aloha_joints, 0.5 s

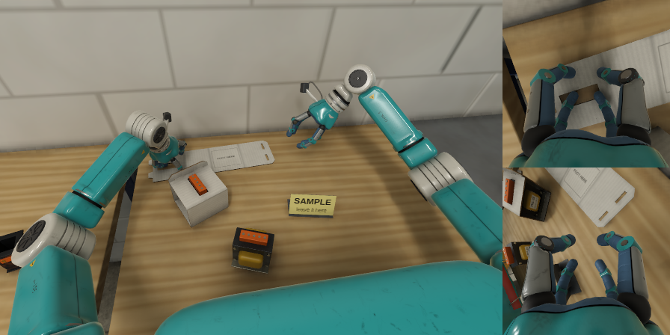R joints 68 29 -25 65 -96 95 -52, 582 -115 979, -1 61 -79, 1 -79 -61, 46, tips 0 -30 123, 30 0 123, 0 30 123, -29 0 123. L joints 59 40 -37 77 -128 80 -23, 645 252 879, 44 -10 -89, 45 -84 31, 43, tips 0 29 123, 29 0 123, 0 -27 122, -26 0 122. Torso joints 394. Camera 41 125 1461, 67 -14 -73, -16 -99 4
[1.026, 0.691, -0.647, 1.342, -2.232, 1.396, -0.404, 0.34, 0.000, 0.029, 0.123, 0.029, 0.000, 0.123, 0.000, -0.027, 0.122, -0.026, 0.000, 0.122, 1.184, 0.512, -0.431, 1.141, -1.676, 1.652, -0.908, 0.36, 0.000, -0.030, 0.123, 0.030, 0.000, 0.123, 0.000, 0.030, 0.123, -0.029, 0.000, 0.123, 0.394]

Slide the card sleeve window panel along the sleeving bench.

[1.009, 0.677, -0.667, 1.427, -2.229, 1.411, -0.381, 0.38, 0.000, 0.030, 0.124, 0.030, 0.000, 0.124, 0.000, -0.032, 0.125, -0.033, 0.000, 0.124, 1.186, 0.512, -0.431, 1.137, -1.676, 1.653, -0.910, 0.36, 0.000, -0.030, 0.123, 0.030, 0.000, 0.123, 0.000, 0.030, 0.123, -0.029, 0.000, 0.123, 0.394]
